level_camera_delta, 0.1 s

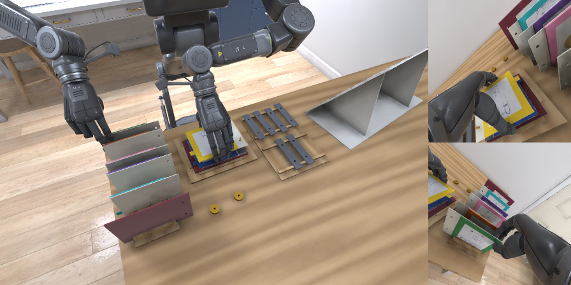R -278 441 372, 6 99 -13, 39 -14 -91, 10, tips 15 34 125, 24 59 126, 7 59 125, -10 40 66, -21 39 60. L -14 512 407, 3 100 -3, -38 4 92, 96, tips 16 17 120, 21 -111 122, 4 -110 123, -13 -109 121, -28 -105 102. Base. Camera 556, 0 79 62, 100 0 0

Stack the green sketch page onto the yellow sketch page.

R500500500500500500492t500506500i500494500m499495500r500500499l500500500 L500504501t499496501i500504502m500502501r500503501l500500500 B500500500
